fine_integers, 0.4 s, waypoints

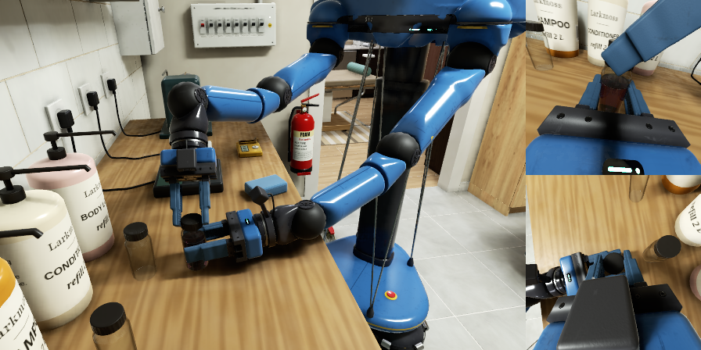R 859 -78 104, 47 43 -77, 67 -74 0, 37. L 862 -83 46, 76 -64 -7, -64 -76 0, 42. Camera 1172 309 423, -72 -53 -44, -59 81 -1
85854,-7821,10399,-25576,-9882,-9285,3723,86219,-8292,4636,18863,-6885,17595,4238

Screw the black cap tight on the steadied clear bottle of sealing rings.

85916,-7840,10348,-26348,-8538,-9555,0,86214,-8305,4599,18873,-6898,17571,3295
